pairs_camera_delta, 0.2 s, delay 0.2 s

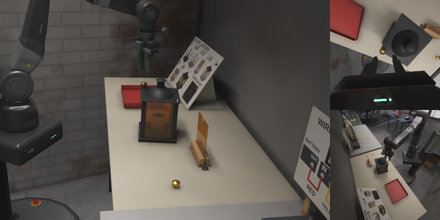R -79 -170 1483, -6 91 42, 62 36 -69, 42. Base. Camera 738, 8 -91 -42

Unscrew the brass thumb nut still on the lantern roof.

position x=-5 y=+18 z=+18 rotation rx=-0.2 ry=+0.0 rz=+1.3 | base forward=+0 left=+0 turn_left=+0.0
